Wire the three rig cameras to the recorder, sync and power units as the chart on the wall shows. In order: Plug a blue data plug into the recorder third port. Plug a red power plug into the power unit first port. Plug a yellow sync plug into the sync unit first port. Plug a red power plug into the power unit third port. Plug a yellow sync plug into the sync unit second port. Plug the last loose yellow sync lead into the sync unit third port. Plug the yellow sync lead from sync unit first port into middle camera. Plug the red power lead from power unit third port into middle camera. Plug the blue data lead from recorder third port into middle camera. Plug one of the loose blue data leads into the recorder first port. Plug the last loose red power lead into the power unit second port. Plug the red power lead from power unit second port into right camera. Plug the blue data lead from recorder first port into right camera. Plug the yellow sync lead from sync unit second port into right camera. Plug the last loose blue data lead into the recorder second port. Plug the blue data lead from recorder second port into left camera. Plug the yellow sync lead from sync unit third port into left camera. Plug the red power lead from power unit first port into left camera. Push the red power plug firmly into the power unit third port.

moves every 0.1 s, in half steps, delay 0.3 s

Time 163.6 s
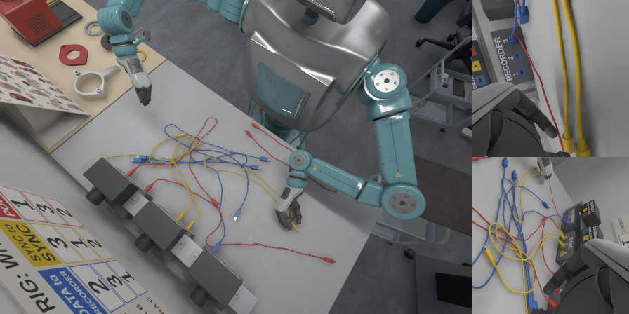C568 R423655363475595483556500417012t515528624i515566625m506544574e434611459 L552695267543554428586500552012t515472624i515434626m506457574e610642278

L500502500
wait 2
Lt501495500i501506500
hold
Lt501495500i501507500
Lt501496500i501507500
Lt500496500i501508499
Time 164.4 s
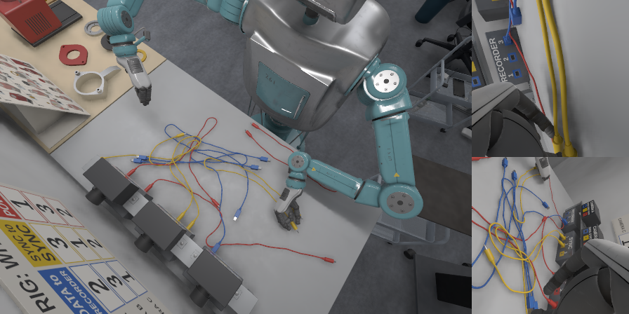C568 R423655363475595483556500417012t515528624i515566625m506544574e434611459 L552698267543555428586500552011t514472624i515435626m506457574e610643279

Lt500495500i501509499
Lt500499500i501506499
Lt501491497i502513496m500500499
Lt502481493i504521491m500500497
Lt503475489i505526487
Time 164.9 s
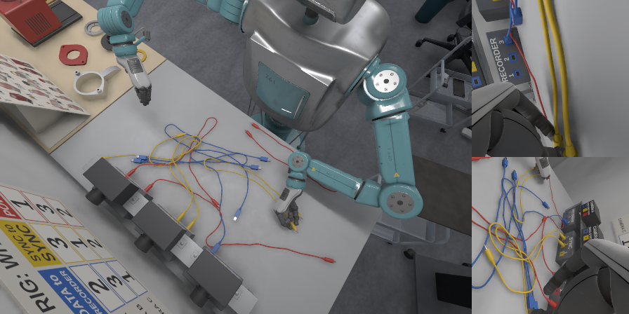C568 R423656363475595483556500417012t515528624i515566625m506544574e434611459 L551697267543555428586500552002t515466625i515441627m506457574e610643279

Lt503476490m500500497
Lt503476490i504527487m500500497
Li505527488m500500497
Lm500500497
hold
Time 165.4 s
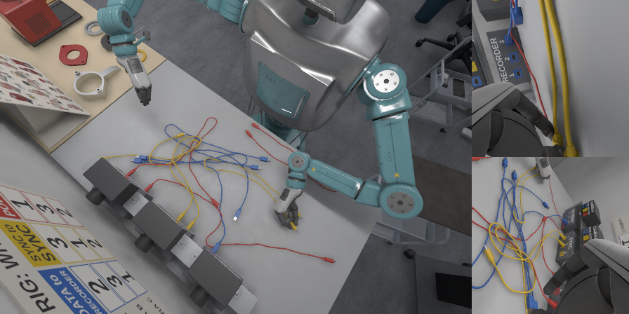C568 R423656363475595483556500417012t515528624i515566625m506544574e434611459 L551697266543555428586501552000t515464624i516443626m506457571e610643279

Lm500500497
hold
Lm500500497
L502500501
L502498501
L500490500t504476490m500499498e495490496
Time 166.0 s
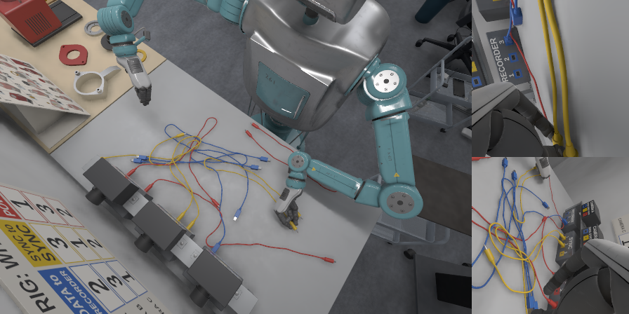C568 R423655363475595483556500417012t515528624i515566625m506544574e434611459 L551697267543555428586500552000t515464624i516443626m506456566e610643279

L500478500t503483494i504521492
L500470500t502489497i502514495
L501462498
L498468499
L500484500t502487496
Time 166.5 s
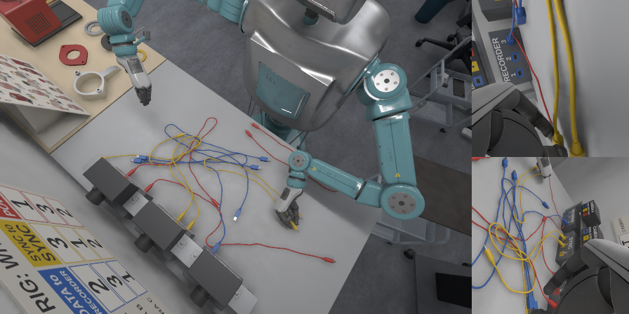C568 R423655363475595483556500417012t515528624i515566625m506544574e434611459 L551695267543555428586500552000t515464624i516443626m506455563e610642278

hold
hold
hold
L483486508t502483494i503516494
L465472517500502500500t502482494i503517494
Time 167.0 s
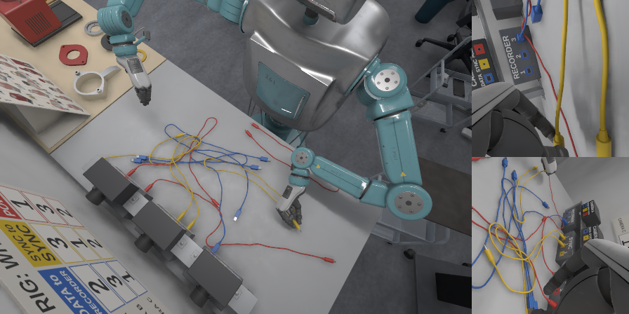C568 R423655363475595483556500417012t515528624i515566625m506544574e434611459 L552689267543555428586500552001t515466625i516443626m506455563e611639277

L442468528500514500500i503518493
L426474536501526498500e443496490
L412482540500534500500e437494492
L407488542500538500500e440496496
L405490541500540500500e445498500
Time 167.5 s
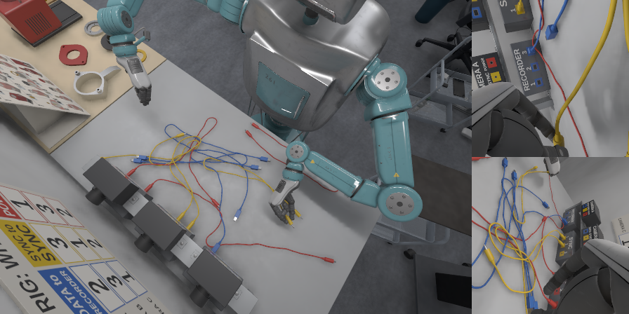C568 R423656363475595483556500417012t515528624i515566625m506544574e434611459 L545685270540555427588500548001t515465624i516443626m506455562e605640276

L406494540500540500500e448496502
L405496537502538501500t503481493i504519492e450492503
L403500536502538501500t503478491i504523490e454492503
L401502531502540501500t504474489i504526488e456490504
L402504529502540501500t505472487i501529485e458488504
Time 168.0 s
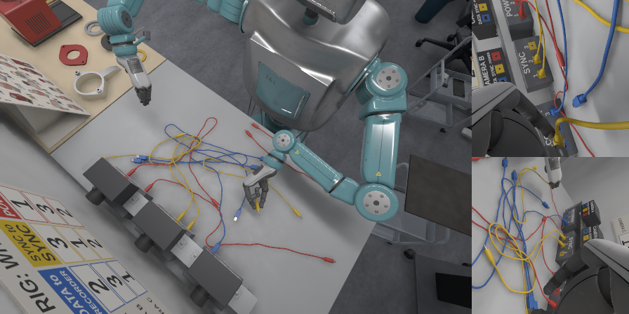C568 R423655363475595483556500417012t515528624i515566625m506544574e434611459 L517681281511555417599499513001t515465624i516443626m506455562e589639276

L402506524500540500500t507469486i504532483e462488506
L401508522500540500500t508466483i507534481e463488507
L400512515502540501500e463490507
L399516507502540501500e463490509
L399520499502540501500e462490511
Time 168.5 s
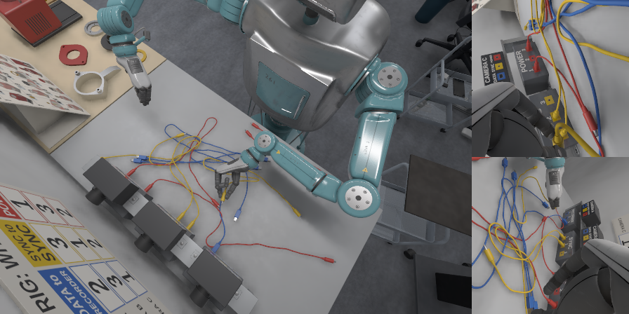C568 R423655363475595483556500417012t515528624i515566625m506544574e434611459 L489682289482555419597499477000t513465624i517444626m506455562e576636277

L403522490502538501500e461492512
L414526477502532501500e464496516
L427528468502526501500e465500517
L449524467502516501500e473504516
L469520472e479508512
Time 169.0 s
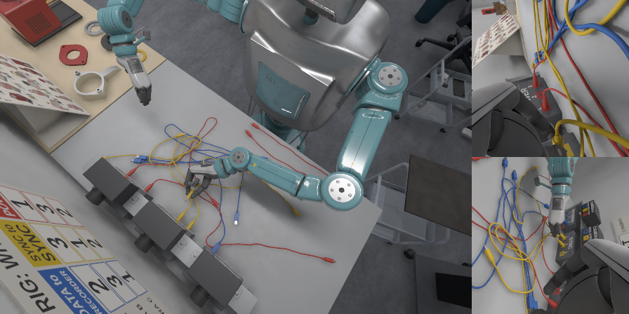C568 R423656363475595483556500417012t515528624i515566625m506544574e434611459 L462687290455556430584499446000t514464624i516444626m506455562e565633280

L484510483t508469486i506531484
Lt508476490i505525489m500499499
Lt507483494i503517493
Lt505483494
Lt501483494m500500501
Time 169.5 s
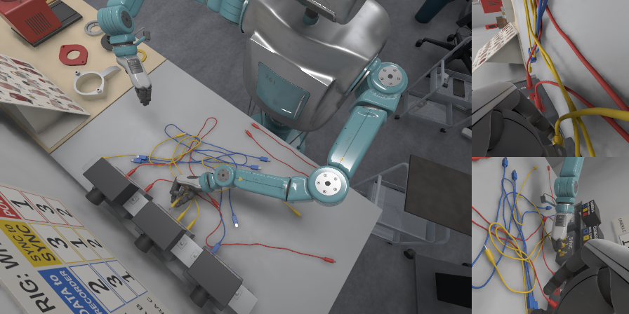C568 R423656363475595483556500417012t515528624i515566625m506544574e434611459 L451692284448556435578500438000t514465624i516444626m506455562e558634284

L501500498t499483494
L500500496
L497500492
L495500491
L494500493
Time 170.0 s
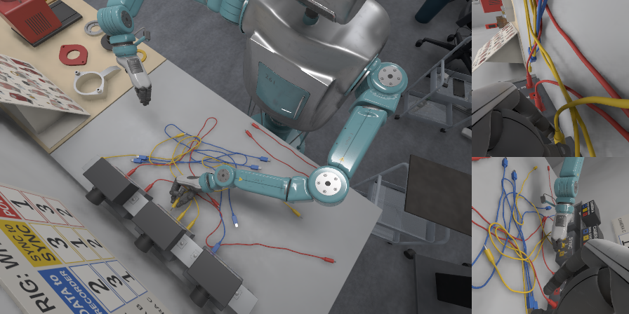C568 R423655363475595483556500417012t515528624i515566625m506544574e434611459 L451692284448556435578500438001t519465624i516444626m507455562e558634284

L494500493499502497500
L496498494497502496500
L497498492t498480493i503521492
Lt498476491i504524490
Lt499473489i502528486
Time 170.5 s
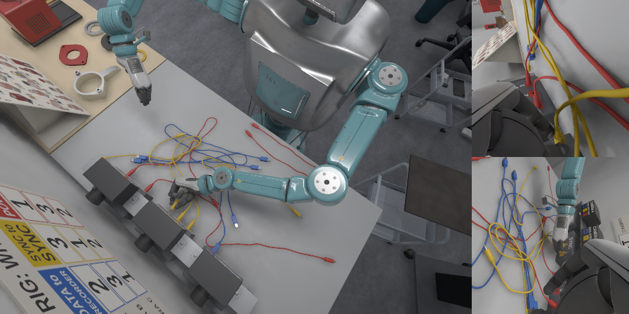C568 R423655363475595483556500417012t515528624i515566625m506544574e434611459 L450692283448557436578499437001t519465624i516444626m507455563e557633284

Lt504471487i498531483
Lt509468485i504534481
L500500496499498502500t509466483i506534481
L504500502t509466483
L506500505501498503500
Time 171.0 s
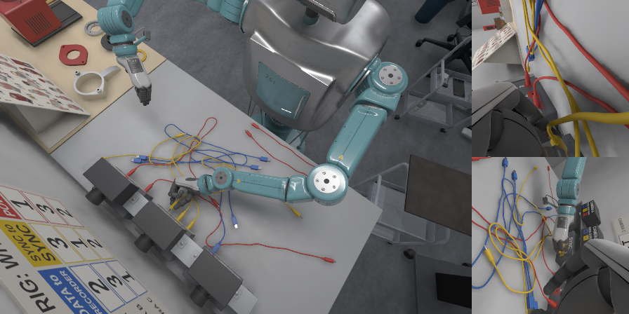C568 R423655363475595483556500417012t515528624i515566625m506544574e434611459 L450692283449557436577499437000t512464624i517444626m507454563e557632284

L507500508t509469485i506531483
Lt508476490i504524489m500500499
Lt508483494i503517493
Li503516494
hold
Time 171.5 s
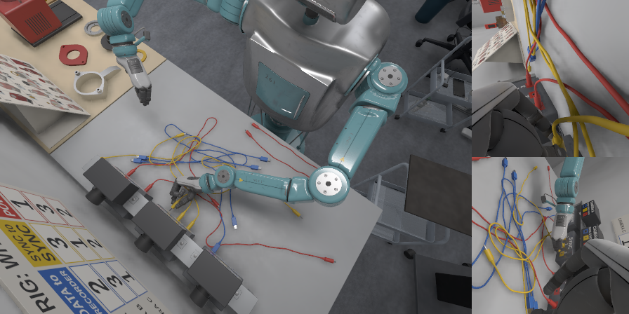C568 R423655363475595483556500417012t515528624i515566625m506544574e434611459 L451692284449556435578500438000t513465624i516444626m507454563e558634283

Lt503483494i501518493m500500501
L499500502496498505500
L495502502485498513500
L494504499482500514500
L495502496489500508500t500482493i503519492
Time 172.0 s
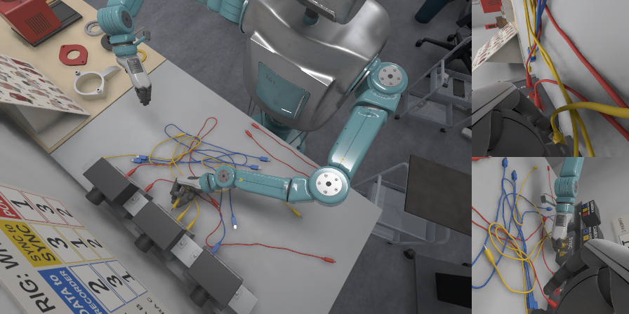C568 R423655363475595483556500417012t515528624i515566625m506544574e434611459 L451692284448556435578500438001t519465624i517443626m507455562e559634283

L494500493t500483494i503518493
L494498493496500498500t499483494
L496498494497502496500
Lt499480493i504521492
Lt500477491i505524489
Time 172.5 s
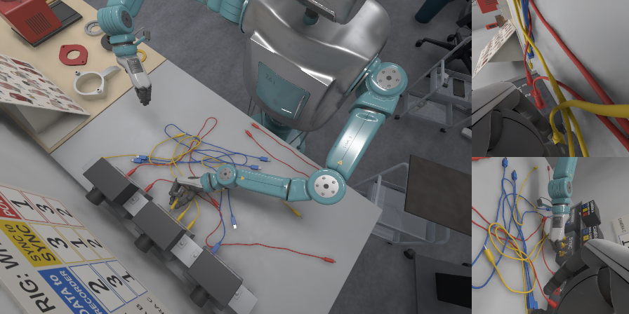C568 R423655363475595483556500417012t515528624i515566625m506544574e434611459 L450692283445546430579500438001t519465624i516443626m507454563e560641285

Lt500474489i506528487
Lt500471487i507531484
Lt500468485i507533482
L501502498t500467484i508535481
L504502502501498503500
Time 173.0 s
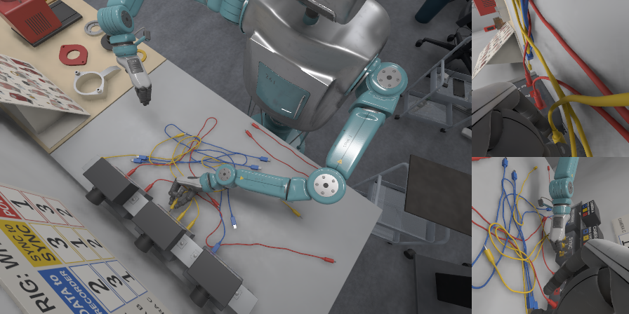C568 R423655363475595483556500417012t515528624i515566625m506544574e434611459 L450691283445546430578498437000t519464624i516444626m507454563e559640285

L506502507
L508500511t498472488i506530485
L506498507502500501500t497479492i504523490m500500499
Lt496484494i503518493
hold
Lt500483494
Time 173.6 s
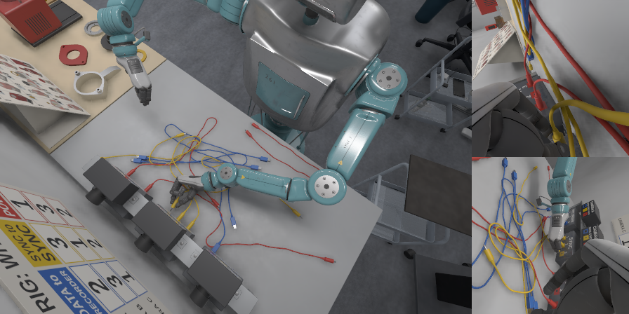C568 R423655363475595483556500417012t515528624i515566625m506544574e434611459 L451692284445546430579500438000t519464624i516444626m507454563e561641285

hold
L498500499497504501500
L500500496493516506500
L500500491493522506500
R500500500 L500502491
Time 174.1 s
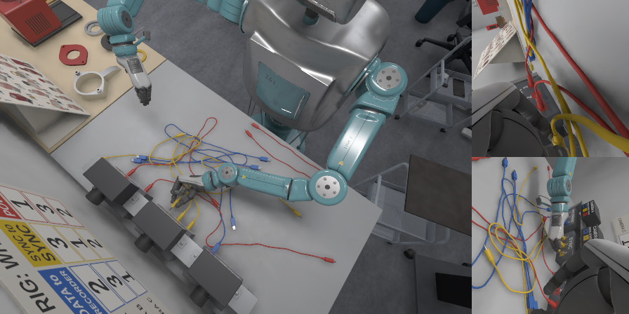C568 R423655363475595483556500417012t515528624i515566625m506544574e434611459 L451692284445546430579500438001t514465624i516444626m507454562e561641285

L494498493497504501500
L494498493498502499500
L495498491t503481493i504519492m500500501
L496500494498500499500t502477491i504523490
L496500498t502474490i503526488
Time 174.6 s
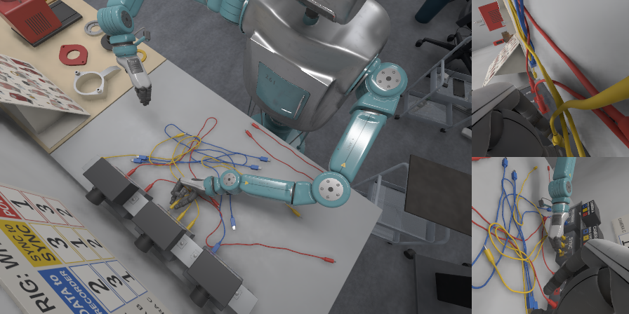C568 R423655363475595483556500417012t515528624i515566625m506544574e434611459 L450691283436542435571500430001t514465624i516444626m507454562e563643284

Lt504472488i501529485
Lt507469486i503532483
Lt509466483i506534480
L493500497499496497500i507534481
L489500495495490496500
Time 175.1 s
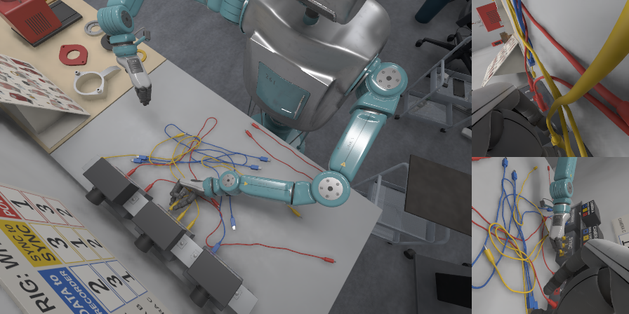C568 R423655363475595483556500417012t515528624i515566625m506544574e434611459 L450691282436541435571498430000t512464624i518444626m507454563e563642284

L490500493495492496500i507534481
hold
hold
L495500491497502496500
L493500486494504495500
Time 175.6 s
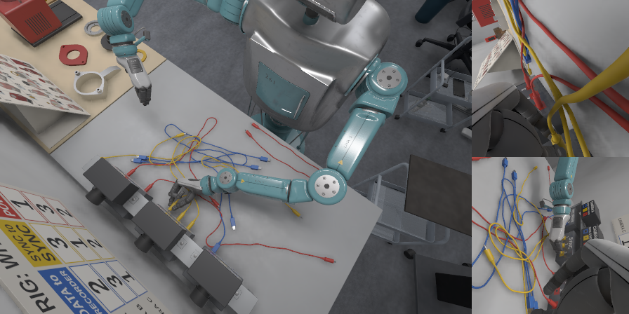C568 R423655363475595483556500417012t515528624i515566625m506544574e434611459 L449691282440542432574496433000t513464624i516444626m507454563e560640285

L493498486
hold
hold
hold
L498502495503496504500t502478491i504523490
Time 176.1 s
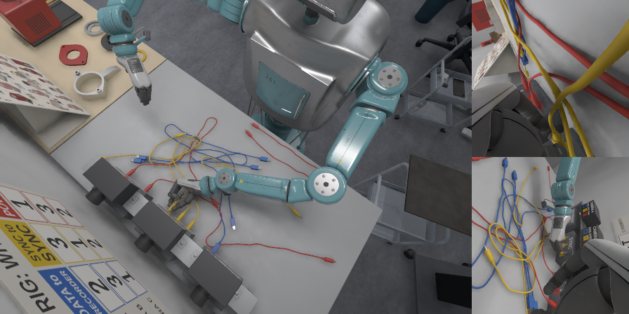C568 R423655363475595483556500417012t515528624i515566625m506544574e434611459 L449691281440541432572492431000t515464624i516444626m507454563e559638285

L501502498507494508500t500495498i501506498
Lt499501500i499499500
L501502498t499501500i499499500
L503500504501498503500t500501500i500499500
L506502510501496503500t500502500i500499500
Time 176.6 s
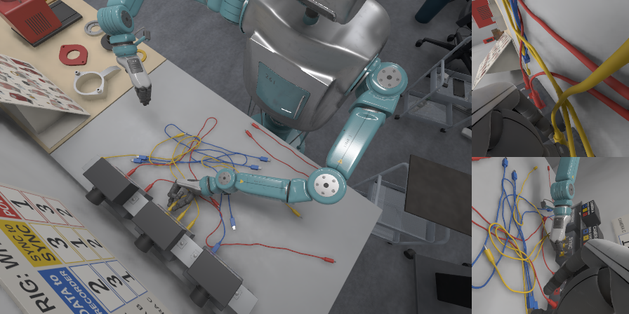C568 R423655363475595483556500417012t515528624i515566625m506544574e434611459 L448691281440541431573494432000t517464624i517444626m507454563e560640285

L509502513501494503500t500506500i499493499m500500502e504502500
L511502514502494501500t499507500i499492498m500502506e503502499
L509500513502494501500t499504500i499495499m500501504e504506500
L509502513502496501500t499500500m500501506e506508501
L506500507501498503500i500501500m500499504e504506502
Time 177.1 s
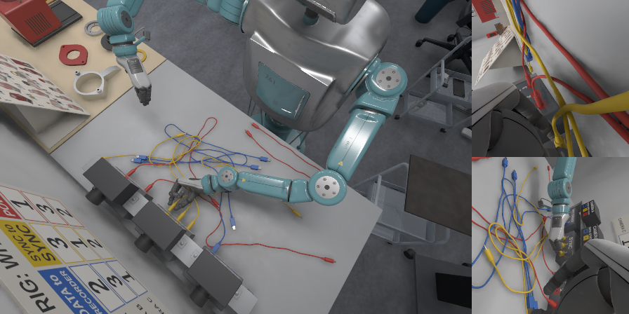C568 R423656363475595483556500417012t515528624i515566625m506544574e434611459 L450691282441541431576498435005t516468624i516441626m507454563e561642285

Li500501500
L500500500m499500502
Lm499500502
Lt500498500i500502500m500501503
Lt500496500i501505500
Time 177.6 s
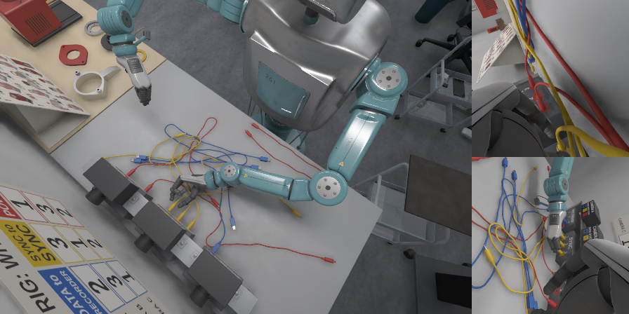C568 R423655363475595483556500417012t515528624i515566625m506544574e434611459 L452692285443541429578500437011t515472624i515435625m507455571e562643285

Lt500496500
L500502500t500496500i501505500
Lt500496500i500505500
Lt500496500i500505500
Lt499496500i500505500
Lt500496500i501505500
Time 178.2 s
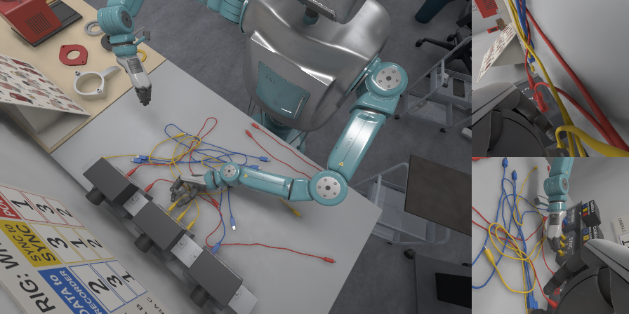C568 R423656363475595483556500417012t515528624i515566625m506544574e434611459 L452692285443541429578500437005t515468624i516439625m507456574e562644285

Lt500499500i500503500
Lt501491497i502509496m500500499
Lt502482493i503518492m500500497
Lt503474489i505525488
Lm500500497
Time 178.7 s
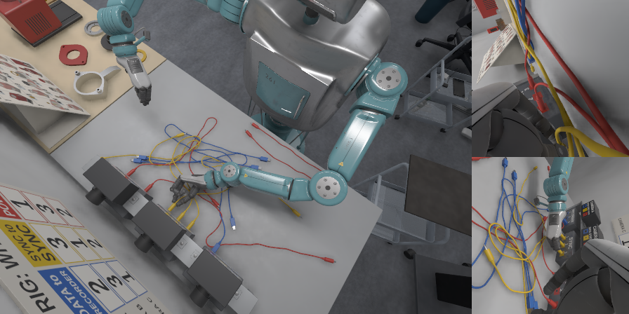C568 R423655363475595483556500417012t515528624i515566625m506544574e434611459 L452692285443541429578500437000t515464625i516445626m507456574e562644285

Lm500500497
Lm500500497
Lm500500497
hold
Lm500500497
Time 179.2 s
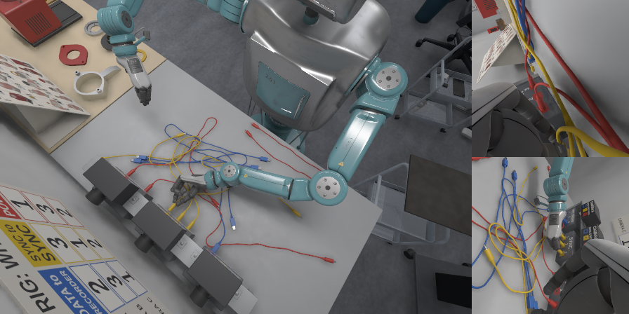C568 R423656363475595483556500417012t515528624i515566625m506544574e434611459 L452692285443541429578500437000t515462624i516447625m507456569e562644285

hold
Lm500500497
hold
hold
Lm500499498
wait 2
L495498496499500497500
L493498492497500496500
L494498490
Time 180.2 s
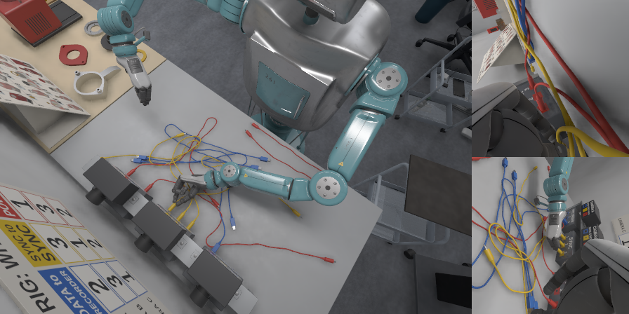C568 R423656363475595483556500417012t515528624i515566625m506544574e434611459 L452692285443541429578500437000t515462624i516447625m507455563e562644285

hold
L497502492t503480491i504519490
Lt503479491i504520490
hold
hold
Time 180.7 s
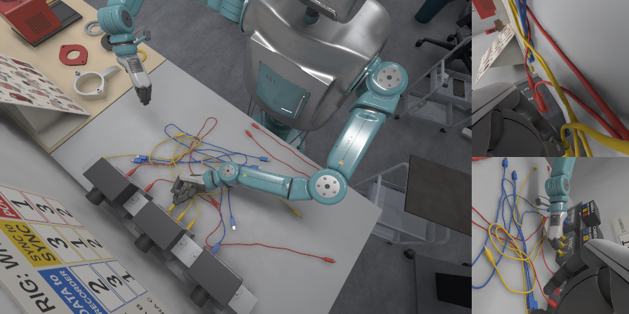C568 R423655363475595483556500417012t515528624i515566625m506544574e434611459 L451691285443541429578498437000t514458623i517451624m507455562e561642285

L494502488497500496500i504521489
L492500485496500494500t504484494i503517493m500500501
L494500484495500496500t504489496i502511495m500500502
L496500485t504494498i501506497m500501504
Lt503496499i500503499m500501504
Lm500501504
Lm500500503
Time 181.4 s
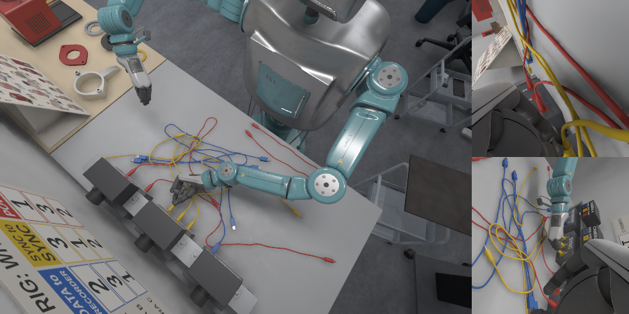C568 R423655363475595483556500417012t515528624i515566625m506544574e434611459 L450691285444542429577495436000t512459623i518451625m507455563e560640285

hold
Lm500500502
L498502490499500497500
L493502486496500494500
L495502487
